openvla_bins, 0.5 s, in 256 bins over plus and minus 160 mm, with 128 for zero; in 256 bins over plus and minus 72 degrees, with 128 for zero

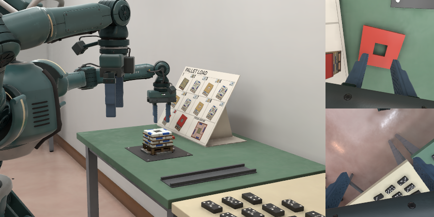R -108 -4 1040, 0 98 18, 5 -18 98, 110. L -5 45 1864, 0 98 18, -96 5 -27, 40. Base. Camera 456, 0 -98 -18

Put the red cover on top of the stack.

128 128 128 128 128 128 255 127 140 130 128 128 128 197 128 128 128
